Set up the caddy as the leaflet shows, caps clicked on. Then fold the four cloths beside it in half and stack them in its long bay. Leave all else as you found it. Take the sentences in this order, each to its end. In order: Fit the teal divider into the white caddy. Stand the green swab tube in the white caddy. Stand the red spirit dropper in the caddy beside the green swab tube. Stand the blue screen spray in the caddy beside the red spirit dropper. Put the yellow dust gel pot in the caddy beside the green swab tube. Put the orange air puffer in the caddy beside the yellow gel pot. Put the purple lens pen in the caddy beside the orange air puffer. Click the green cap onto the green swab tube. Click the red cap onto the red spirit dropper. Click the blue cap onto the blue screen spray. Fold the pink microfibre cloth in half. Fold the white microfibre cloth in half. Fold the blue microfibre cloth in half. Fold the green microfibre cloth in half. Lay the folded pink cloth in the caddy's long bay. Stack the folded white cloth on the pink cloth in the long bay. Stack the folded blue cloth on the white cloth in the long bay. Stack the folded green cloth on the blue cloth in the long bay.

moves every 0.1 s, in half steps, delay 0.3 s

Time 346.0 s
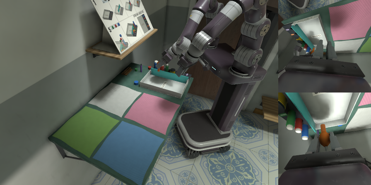C540 R531650493446579528453499412035e596554511 L551631436478593530420500440015e617538441

R574500513499500496500
R574502513
R573504515
R571508516
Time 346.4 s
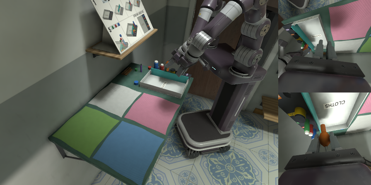C540 R548649493446580528453499412035e607549513 L551631436478593530420500440015e617538441

R562520517
R548532519
R532542517
R520548515
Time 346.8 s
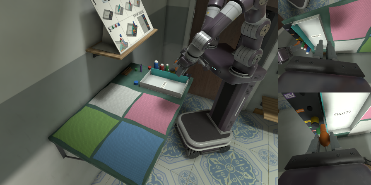C540 R561650496447580527453499412035e612547515 L551631436478593530420500440015e617538441

R512542513
R509532510
R506516506
hold
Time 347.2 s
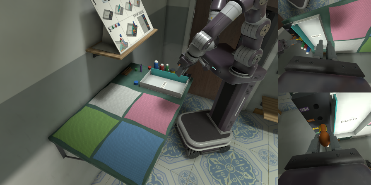C540 R569660500448581528453500412035e613552511 L551631436478593530420500440015e617538441

R502498501498500499500
hold
R501500503
R500502500
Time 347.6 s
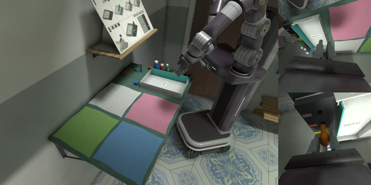C540 R570663501448581528453500412035e613553510 L551631436478593530420500440015e617538441

R500504500
R502504501
R502504501
R502506501
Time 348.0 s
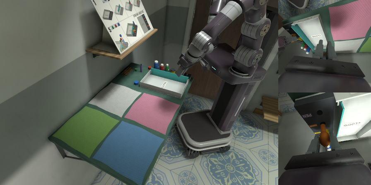C540 R570663501448581527453500412035e613553510 L551631436478593530420500440015e617538441

R501506503
R501504503
R502504501
R502504501
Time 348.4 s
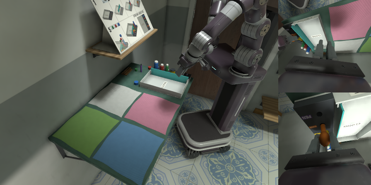C540 R570665500448581527453500412035e612554509 L551631436478593530420500440015e617538441

R502506501
R501506503
R501508503
R502508501
